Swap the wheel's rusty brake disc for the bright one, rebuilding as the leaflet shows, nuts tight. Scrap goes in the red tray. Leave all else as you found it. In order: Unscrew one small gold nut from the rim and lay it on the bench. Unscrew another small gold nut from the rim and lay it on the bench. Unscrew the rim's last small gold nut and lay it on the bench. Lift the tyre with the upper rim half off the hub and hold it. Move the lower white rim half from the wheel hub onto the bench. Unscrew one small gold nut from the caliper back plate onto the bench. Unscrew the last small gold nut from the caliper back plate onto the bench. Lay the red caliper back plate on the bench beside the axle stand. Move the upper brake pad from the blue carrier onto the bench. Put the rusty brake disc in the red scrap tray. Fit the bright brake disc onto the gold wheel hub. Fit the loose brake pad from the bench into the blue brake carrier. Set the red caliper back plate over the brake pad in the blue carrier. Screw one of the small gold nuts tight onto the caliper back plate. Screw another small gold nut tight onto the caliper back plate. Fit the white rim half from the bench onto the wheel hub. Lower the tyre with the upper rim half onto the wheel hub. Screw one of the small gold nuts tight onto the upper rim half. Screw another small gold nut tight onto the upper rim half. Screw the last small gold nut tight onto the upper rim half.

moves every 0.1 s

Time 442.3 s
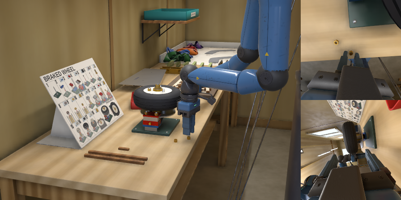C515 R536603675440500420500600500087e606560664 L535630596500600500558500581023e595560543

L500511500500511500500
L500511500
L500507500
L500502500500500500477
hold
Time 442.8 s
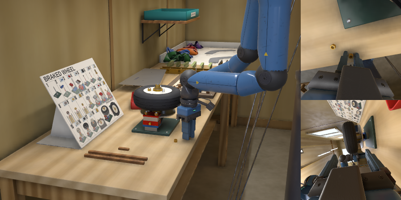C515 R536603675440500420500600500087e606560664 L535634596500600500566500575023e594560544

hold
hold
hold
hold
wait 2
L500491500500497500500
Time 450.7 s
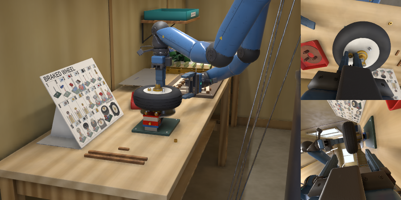C515 R536603675440500420500600500087e606560664 L509592643500600500463500407018e560549583

L499483500500488500500
L500491500500466500500
L500497500500452500500
L500499500500448500500
L500500500500447500500
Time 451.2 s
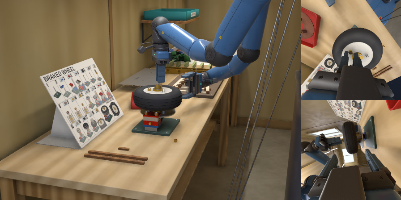C515 R536603675440500420500600500087e606560664 L509588643500600500534500406018e559548583

L500500500500446500500
L500500500500447500500
L501500500500447500500
L501500500500447500500
L500500500500447500500
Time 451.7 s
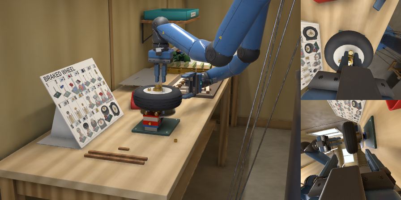C515 R536603675440500420500600500087e606560664 L509588643500600500598501479018e559549583

L500500500500447500500
L500500500500447499500
L500499500500447499500
L500499500500447500500
L500500500500447500500
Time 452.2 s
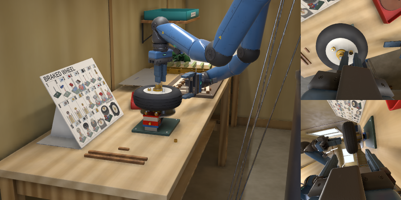C515 R536603675440500420500600500087e606560664 L509588643500600500570500571018e559548584

L500500500500447500500
L500500500500447500500
L500500500500447500500
L500500500500447500500
L500499500500447500500
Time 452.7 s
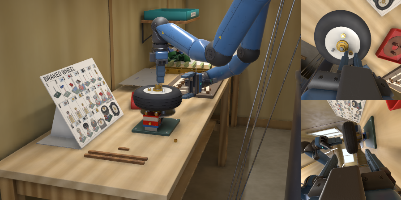C515 R536603675440500420500600500087e606560664 L509588643500600500477500597018e559548584

L501499500500447500500
L501500500500446500500
L500500499500447500500
L500500499500447500500
L500500500500447500500
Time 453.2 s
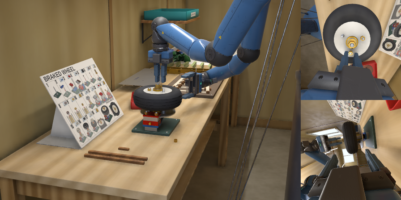C515 R536603675440500420500600500087e606560664 L509588643500600500405500532018e559548584

L500500500500447500500
L500504500500459501500
L500512500500480501500
L501514500
L500509500
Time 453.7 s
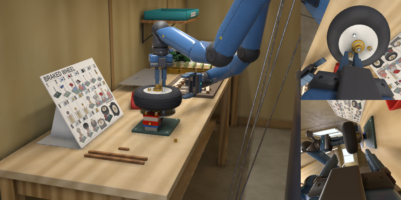C515 R536603675440500420500600500087e606560664 L509593643500600500401500485018e560549583

hold
hold
L500500500500500500482
L501500499
hold
hold
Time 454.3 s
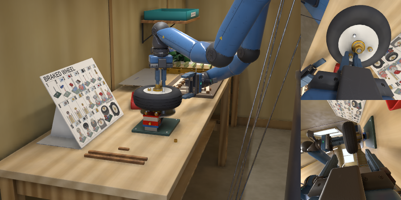C515 R536603675440500420500600500087e606560664 L509593643500600500401500485012e560549583

hold
hold
L500500500500504500500
L500500500500522500500
L500500500500542500500
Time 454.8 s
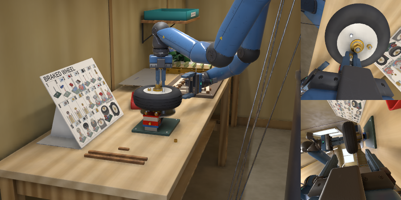C515 R536603675440500420500600500087e606560664 L509593643499600500400499508012e560549583

L500500500500551500500
L500500500500553499500
L500499500500553499500
L500499500500553500500
L500499500500553500500
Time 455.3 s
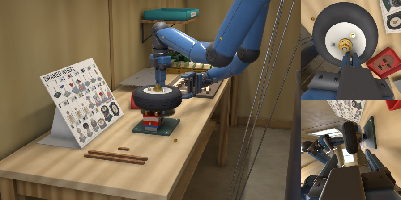C515 R536603675440500420500600500087e606560664 L509593643500600500453500588012e560549583

L500499500500554500500
L500499499500554500500
L499499499500553500500
L499500499500553500500
L500500499500553501500
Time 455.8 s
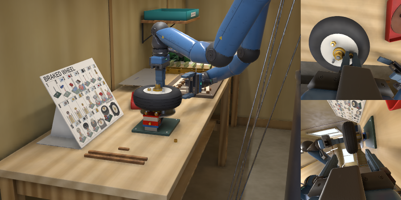C515 R536603675440500420500600500087e606560664 L509593643501600500550499587012e560549583

L500500499500553501500
L500500499500554501500
L499500499500553500500
L499499499500553500500
L499499499500554500500
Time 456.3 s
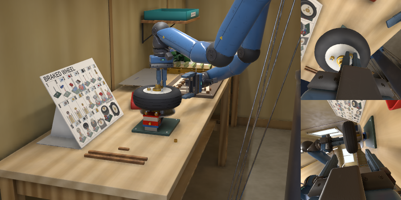C515 R537603675440500420500600500087e606560664 L511593643502600499600498505012e560549583

L496499500501554501500
L494500501501554501500
L495499500500554501500
L496499500500553501500
L498499499501553501500
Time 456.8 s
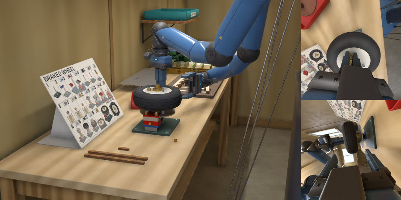C515 R536603675440500420500600500087e606560664 L509594643501600500557499418012e560549583

L499499499501553501500
L498499499500553501500
L498499499500553501500
L498499499500550500500
L498499499500531500500
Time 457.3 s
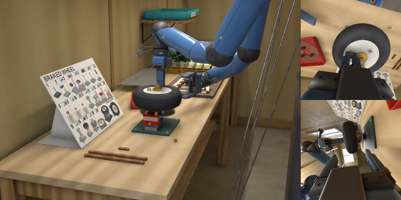C515 R536603675440500420500600500087e606560664 L509593643501600499467500406012e560549583

L498499500501511500500
hold
hold
L498499500500499501510
L499499500500499501506
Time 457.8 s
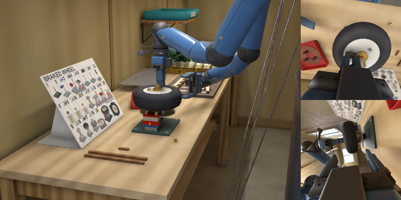C515 R536603675440500420500600500087e606560664 L509593643500600500463500407012e560549583

hold
hold
hold
hold
L500498500
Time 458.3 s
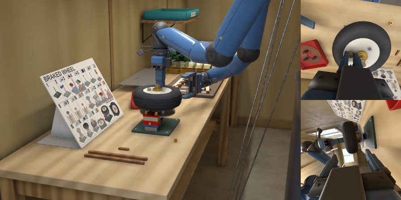C515 R536603675440500420500600500087e606560664 L509593643500600500463500407018e560549583

L500490500
L500483500500496500500
L500488500500478500500
L500495500500458500500
L500499500500449500500
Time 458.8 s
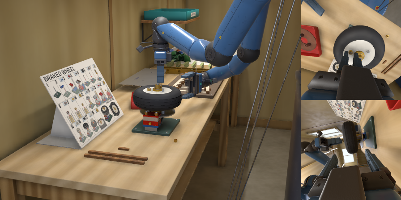C515 R536603675440500420500600500087e606560664 L509588643500600500505500400018e559548584

L500500500500447500500
L500500500500447500500
L500500500500447500500
L500500500500447500500
L500500500500447500500
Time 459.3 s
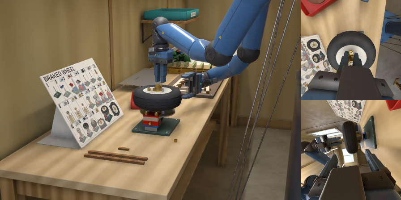C515 R536603675440500420500600500087e606560664 L509588643500600500587500451018e559548584

L500499500500447500500
L501499500500447500500
L501500500500447500500
L500500499500447500500
L500500499500447500500
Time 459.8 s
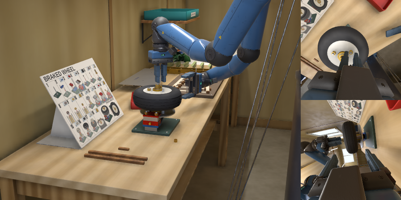C515 R536603675440500420500600500087e606560664 L509588643500600500588500547018e559548584

L500500500500446500500
L500500500500446500500
L500499500501447500500
L500499500501447500500
L500500500500447500500
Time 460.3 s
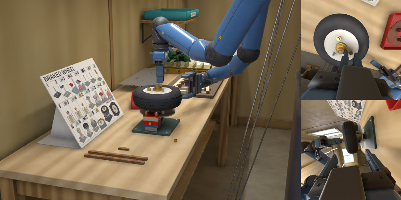C515 R536603675440500420500600500087e606560664 L509588643500600500507500600018e559548583

L500500500500447500500
L501500500500447500500
L501500500500447500500
L500500500500447500500
L500499500500447500500
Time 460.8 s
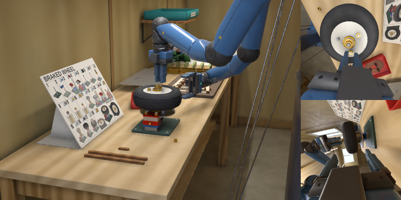C515 R536603675440500420500600500087e606560664 L509589643500600500419500559018e559548583

L500499500500447500500
L500500500500447500500
L500501500500450500500
L500508500500469500500
L500515500500489500500
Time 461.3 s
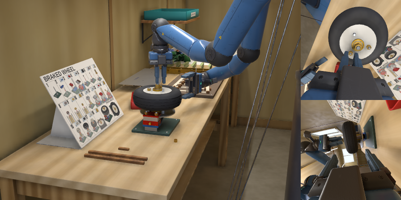C515 R536603675440500420500600500087e606560664 L509591643500600500401500485018e559548584

L500512499
L500505499
hold
L501501500
L501500500500500500482
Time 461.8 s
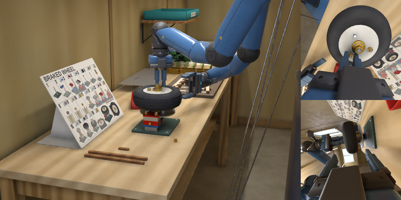C515 R536603675440500420500600500087e606560664 L509593643500600500401500485018e560549583

hold
hold
L500500500
hold
hold
L500500500500504500500
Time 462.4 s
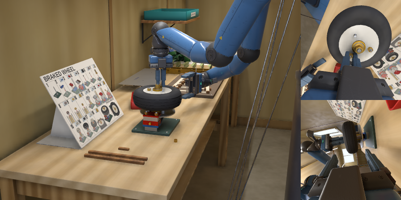C515 R536603675440500420500600500087e606560664 L509593643500600500401500485012e560549583

L500500500500523500500
L500500500500542500500
L500500500500551500500
L500500500500553500500
L500500500500553500500
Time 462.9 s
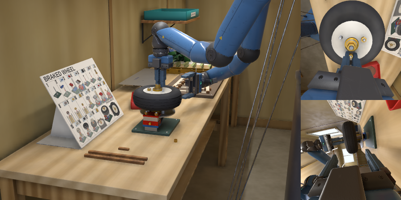C515 R536603675440500420500600500087e606560664 L509593643500600500417500555012e560549583

L500500500500553500500
L500500500500553500500
L501500500500553500500
L500500499500553500500
L500500499500554499500
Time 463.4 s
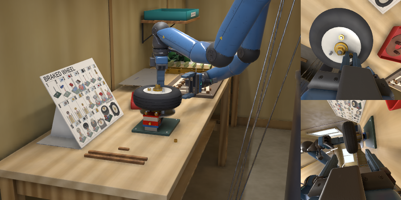C515 R536603675440500420500600500087e606560664 L509593643500600500502500600012e560549583

L500500499500554500500
L500500499500553500500
L500500499499553500500
L500499499499553501500
L500499499500553501500
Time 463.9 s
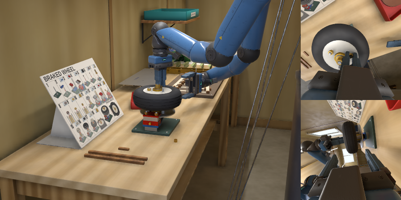C515 R536603675440500420500600500087e606560664 L509593643500600500586500552012e560549583

L500499499500553500500
L500499499500553500500
L500499499500553501500
L500499499500553501500
L499499499500553500500
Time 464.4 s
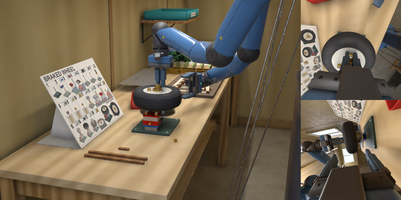C515 R536603675440500420500600500087e606560664 L509594643500600500590500455012e560549583

L499499499500553500500
L499499499500554501500
L499499499500553501500
L498499499500553501500
L498499499500554500500
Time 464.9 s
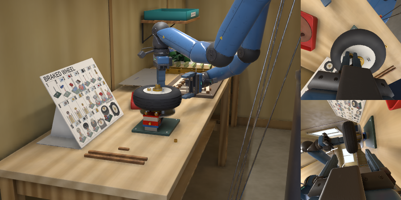C515 R536603675440500420500600500087e606560664 L510593643500600500510500401012e560549583

L498499499500550500500
L498499500501531501500
L498499500501511501500
hold
hold
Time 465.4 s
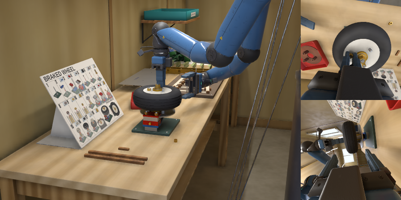C515 R536603675440500420500600500087e606560664 L509593643500600500463500407012e560549583

L498499500500499500510
L498499500500499500507
hold
hold
L499498499
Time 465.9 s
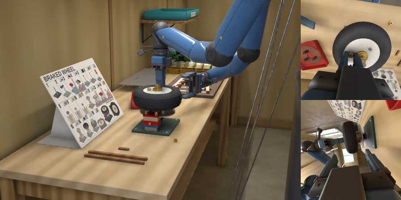C515 R536603675440500420500600500087e606560664 L509593643500600500463500407019e560549583

L500490499
L500483499500496500500
L500486500500478501500
L501495500500458500500
L500499500500449500500
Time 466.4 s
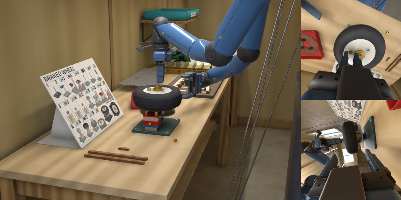C515 R536603675440500420500600500087e606560664 L509588643500600500495500400019e559548583

L500500500500447500500
L500500501500447500500
L500500500500447500500
L500500500500447500500
L500500500500447500500
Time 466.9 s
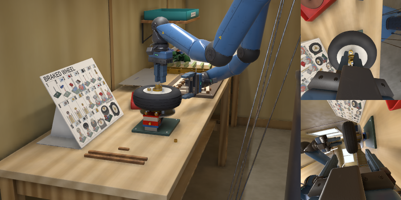C515 R536603675440500420500600500087e606560664 L509588643500600500582500442019e559548583

L500499500500447500500
L500499500500446500500
L500500500500447500500
L500500500500447500500
L500500500500447500500
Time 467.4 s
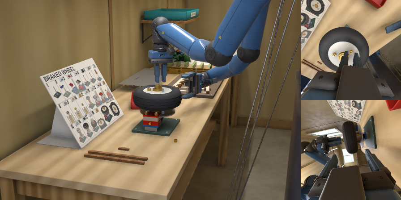C515 R536603675440500420500600500087e606560664 L509588643500600500592500538019e559548584

L501500500500447500500
L501499500501447500500
L500499499501447500500
L500500499500447500500
L500500500500447500500
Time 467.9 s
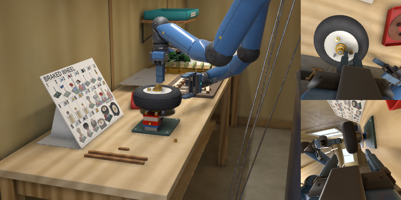C515 R536603675440500420500600500087e606560664 L509588643500600500517500599019e559548583

L500500500500447500500
L500500500500447500500
L500500500500447500500
L500499500500447500500
L500499500500447500500
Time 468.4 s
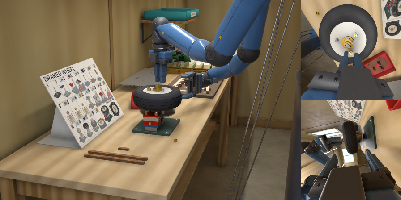C515 R536603675440500420500600500087e606560664 L509588643500600500426500567019e559548584

L500500500501447500500
L500500500501447500500
L501501500500450500500
L501508500500469500500
L500515500500489500500
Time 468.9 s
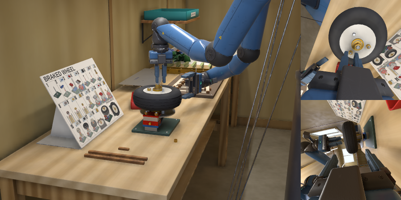C515 R536603675440500420500600500087e606560664 L509590643500600500401500487019e559549583

L500512499
L500506500
hold
hold
L500499500500500500481
hold
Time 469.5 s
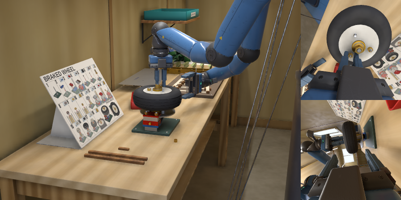C515 R536603675440500420500600500087e606560664 L509593643500600500401500485019e560549583

hold
L500500499
L500500499500504500500
L500500499500523500500
L500500499500542500500
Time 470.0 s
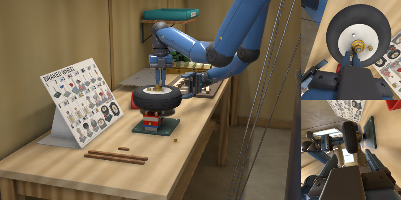C515 R536603675440500420500600500087e606560664 L509593643500600500400500500012e560549583

L500500499500551500500
L500500499500553500500
L500500499500553500500
L500500499500553500500
L500500499500553500500
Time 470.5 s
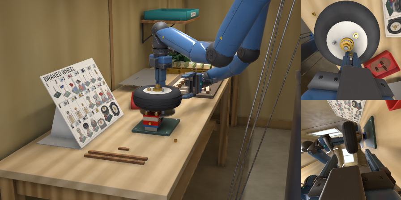C515 R536603675440500420500600500087e606560664 L509593643500600501445500583012e560549583

L500500499500553500500
L500500499499553501500
L499500499500554501500
L500500499500554500500
L500500499500553500500
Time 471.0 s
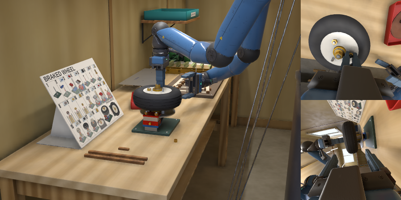C515 R536603675440500420500600500087e606560664 L509593643500600501541499591012e560549583

L500500499499553500500
L500500499499553500500
L500500499500553500500
L499499499500553500500
L499499499500553500500
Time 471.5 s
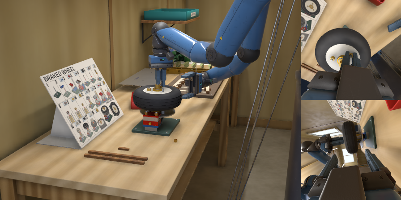C515 R536603675440500420500600500087e606560664 L509593643500600500599500514012e560549583

L499499499500553501500
L499499499500553501500
L499499499500553500500
L499499499500553500500
L499499499500553501500
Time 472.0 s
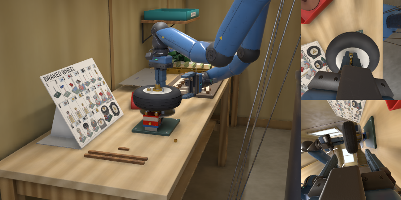C515 R536603675440500420500600500087e606560664 L509593643501600500565500424012e560549583

L499499499500554501500
L498499499500554501500
L498499499500553501500
L498499499500550501500
L498499500500531501500
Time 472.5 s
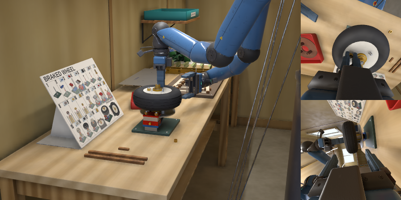C515 R536603675440500420500600500087e606560664 L510593643500600500472500404012e560549583

L498499500500511500500
hold
hold
L498499500500499501510
L498499500500499501507
hold
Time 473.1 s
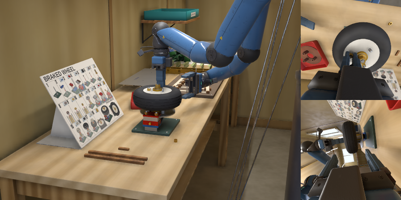C515 R536603675440500420500600500087e606560664 L510593643500600500463500407013e560549583

hold
L499498500
L499490499
L500483500500496500500
L500486500500478500500
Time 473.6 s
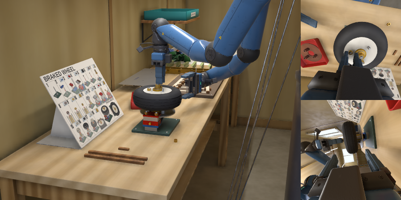C515 R536603675440500420500600500087e606560664 L509589643500600500469500405019e559549583

L500495500500458500500
L500499500500449500500
L500500500500447500500
L500500500500446500500
L500500500500447500500
